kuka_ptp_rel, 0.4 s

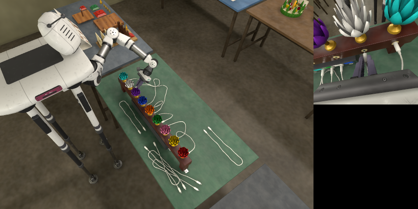R joints -40 107 113 111 42 87 128, 540 -75 935, -70 3 -72, 5 100 -1, 10. Torso joints 681. Base. Camera 53 -1069 2248, 32 47 -82, 81 -58 -2

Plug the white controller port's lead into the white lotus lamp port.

PTP_REL {A1 -1.08, A2 0.34, A3 -0.33, A4 2.63, A5 0.18, A6 -1.15, A7 -1.07}
GRIP(0.0)
